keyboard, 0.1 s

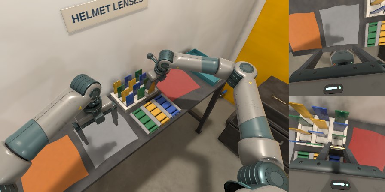R 50 743 723, -22 94 26, 77 0 63, 51. L -170 641 356, 0 100 0, 77 0 64, 128. Base. Camera 829, 1 76 65, 100 -1 0

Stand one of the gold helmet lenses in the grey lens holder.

R> r2 x4
